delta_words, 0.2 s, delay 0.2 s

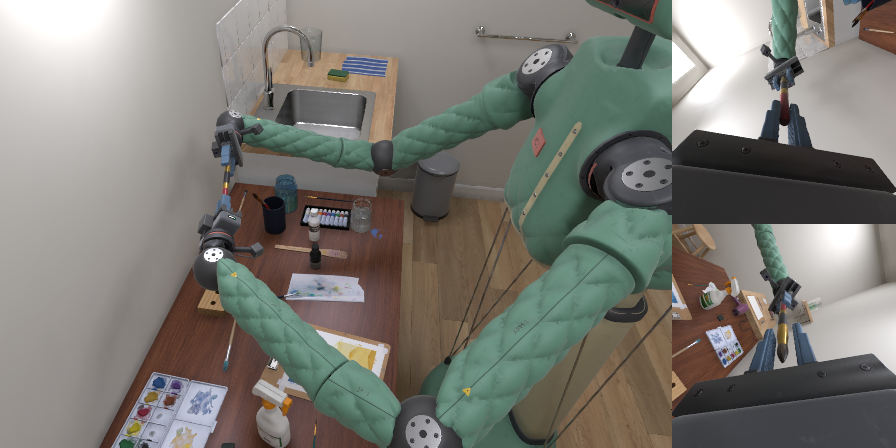R -263 679 978, 12 1 -99, -16 -99 -3, 25. L -247 682 838, -10 -2 99, -56 83 -5, 12. Base. Camera 1130, 2 66 75, 100 -2 0

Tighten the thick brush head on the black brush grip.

R near 1 tipnear 2 tipleft 17 close 23 L up 1 near 1 tipaway 2 tipright 17 close 12 B500500500
